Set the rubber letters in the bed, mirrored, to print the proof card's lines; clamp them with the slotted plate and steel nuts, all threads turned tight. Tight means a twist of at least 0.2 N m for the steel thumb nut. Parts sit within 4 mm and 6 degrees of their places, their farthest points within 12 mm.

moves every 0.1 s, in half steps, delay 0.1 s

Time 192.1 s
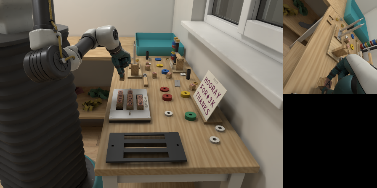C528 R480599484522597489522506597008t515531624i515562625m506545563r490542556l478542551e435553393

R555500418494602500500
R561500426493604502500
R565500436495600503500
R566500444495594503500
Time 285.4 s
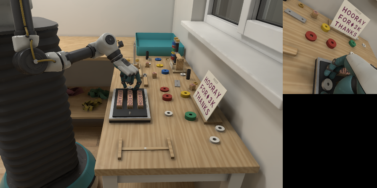C528 R490609473500600500593500464036t515521624i526571625m509572625r490540559l478541552e402567434

R499474502r500500502
R499460502r500500502l500501503
R499456502r500500502l500500502
R499462502r500500502
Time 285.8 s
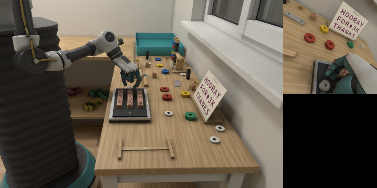C528 R490605473500600500593500464034t515522625i524571625m507571625r490540563l479539558e403566433

R499478502r500500502
Rr500500502
hold
hold
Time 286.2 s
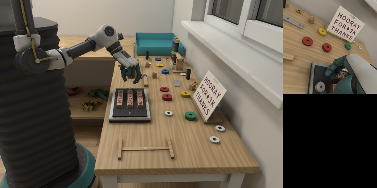C528 R490600473500600500593500464034t515522625i524571625m507571625r490540566l478539559e404566432

B502501500
B509506500
B521515500
B532523500
B540528501
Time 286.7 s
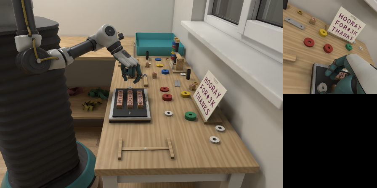C528 R490600476500600501593500464034t515522625i524571625m507571625r490540566l478539559e405566437

B542529501
B540527500
B532521500
B520513500
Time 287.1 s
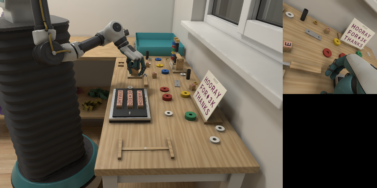C528 R495600499500600500593500464034t515522625i524571625m507571625r490540566l478539559e410566458

B508505500
hold
hold
hold
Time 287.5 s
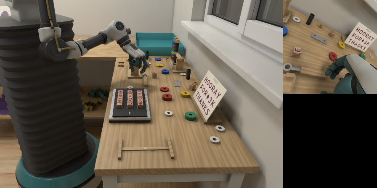C528 R497600504500600500593500464034t515522625i524571625m507571625r490540566l478539559e411566462

hold
hold
hold
hold
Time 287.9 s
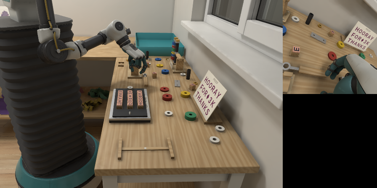C528 R497600504500600500593500464034t515522625i524571625m507571625r490540566l478539559e411566463

hold
hold
R501498502500498500500
R513498512500492500500
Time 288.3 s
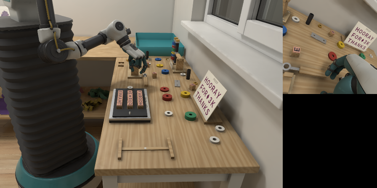C528 R497600504500600500593500464034t515522625i524571625m507571625r490540566l478539559e411566463

R526498524500482500500
R545498544500468500500
R558498565500456500500
R562498587500448500500
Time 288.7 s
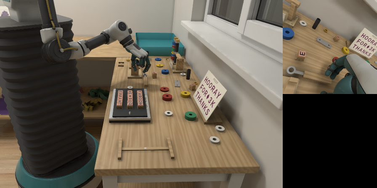C528 R502601508500600500597500476034t515522625i524571625m507571625r490540566l478539559e415566465

R557498604500446500500
R548498614501446498500
R538498619501448498500
R527498622501452498500
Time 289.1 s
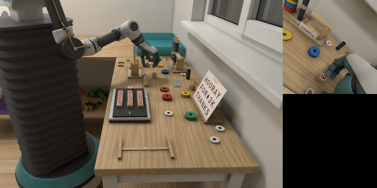C528 R514601528499600500599501513034t515522625i524571625m507571625r490540566l478539559e425567479

R519498622500456500500
R512498624500458500500
R506498623501462498500
R501498625502462499500
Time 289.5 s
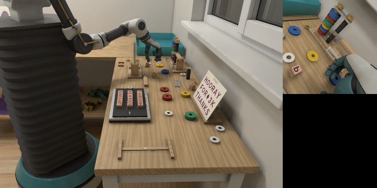C528 R518601552499600499590501544034t515522625i524571625m507571625r490540566l478539559e430565500

R497498624502464501500
R493498623500466500500
R490502620501468498500
R488506613502472499500
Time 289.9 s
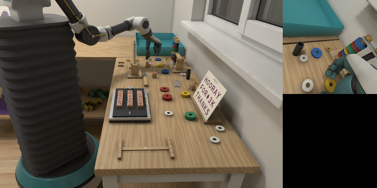C528 R518602578499600499576501565034t515522625i524571625m507571625r490540566l478539559e435558518

R488508599502476499500
R491514568500484500500
R494518536500492500500
R495514511
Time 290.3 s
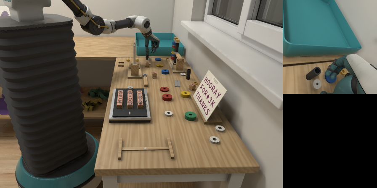C528 R517604598500600500563501577034t515522625i524571625m507571625r490540566l478539559e439549532

hold
R496498499
hold
hold
